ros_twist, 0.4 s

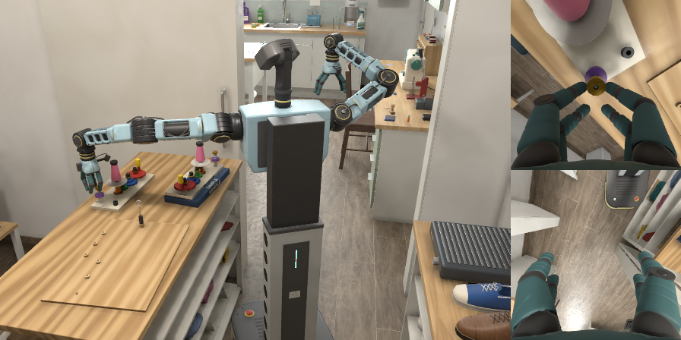R 392 -329 397, 0 0 -100, 0 100 0, 112, tips 19 -66 131, 19 66 131, -19 66 131, -19 -66 131. L 258 748 96, 0 0 -100, -88 -47 0, 22, tips 19 19 131, 19 -20 132, -19 -16 131, -19 16 131. Base. Camera -1524 480 979, 88 -21 -43, -23 -97 -1

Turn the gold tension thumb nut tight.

right_twist: {linear: {x: 0.000, y: 0.001, z: 0.000}, angular: {x: 0.00, y: 0.00, z: 0.00}}
right_gripper: {position: 0.112}
right_thumb: {thumb_x: 0.000, thumb_y: 0.000, thumb_z: 0.000}
right_index: {index_x: 0.000, index_y: 0.000, index_z: 0.000}
right_middle: {middle_x: 0.000, middle_y: 0.000, middle_z: 0.000}
right_ring: {ring_x: 0.000, ring_y: 0.000, ring_z: 0.000}
left_twist: {linear: {x: 0.025, y: 0.003, z: -0.001}, angular: {x: 0.00, y: 0.01, z: -1.34}}
left_gripper: {position: 0.004}
left_thumb: {thumb_x: 0.000, thumb_y: -0.030, thumb_z: -0.012}
left_index: {index_x: 0.000, index_y: 0.045, index_z: -0.021}
left_middle: {middle_x: 0.000, middle_y: 0.042, middle_z: -0.020}
left_ring: {ring_x: 0.000, ring_y: -0.042, ring_z: -0.020}
cmd_vel: {linear: {x: 0.000, y: 0.000}, angular: {z: 0.000}}
